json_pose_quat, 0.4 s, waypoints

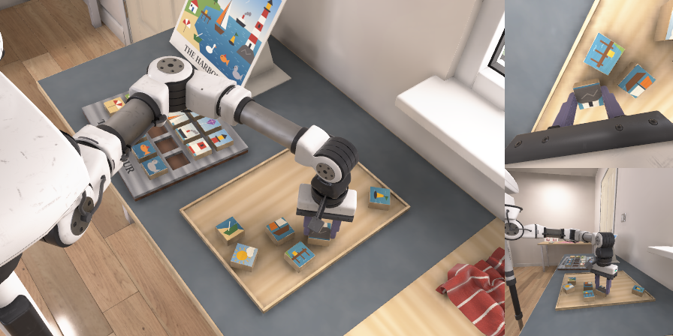R 663 -224 38, 0 0 -100, -60 80 0, 44. Base. Camera 100 -552 982, 47 44 -76, 71 -71 3
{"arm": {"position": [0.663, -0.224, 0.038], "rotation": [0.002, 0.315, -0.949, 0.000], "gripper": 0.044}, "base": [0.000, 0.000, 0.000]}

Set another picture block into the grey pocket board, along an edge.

{"arm": {"position": [0.661, -0.212, 0.075], "rotation": [0.002, 0.303, -0.953, 0.000], "gripper": 0.034}}
